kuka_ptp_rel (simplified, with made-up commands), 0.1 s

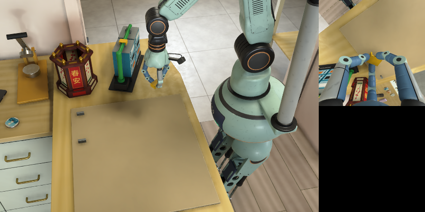R joints 5 3 129 1 44 -38, 341 -25 206, -1 1 -100, 85 53 0, 20, tips 0 -14 145, 17 10 146, -17 10 146. Torso joints 316. Base. Camera 524 940 1046, -14 -70 -70, -98 19 1

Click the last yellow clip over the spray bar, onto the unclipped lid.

PTP_REL {A1 4.47, A2 0.53, A3 -2.01, A4 0.73, A5 1.54, A6 -1.44}
GRIP(5.1)
